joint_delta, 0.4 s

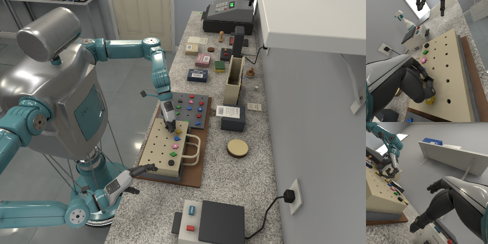R joints 10 95 -25 112 -141 -29 -139, 490 -316 154, 58 52 -63, 45 45 77, 96, tips 15 -12 123, 21 106 124, 4 106 125. L joints 95 23 -87 96 76 -57 20, 511 -19 96, 0 0 -100, -56 83 0, 5, tips 18 -32 106, 18 -61 108, 7 -44 66. Torso joints 296. Base. Camera 688 -697 859, -12 69 -72, 99 17 0

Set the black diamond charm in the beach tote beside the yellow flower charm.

L488500499491508511466497t500498499i501504498m500499499 B500500500
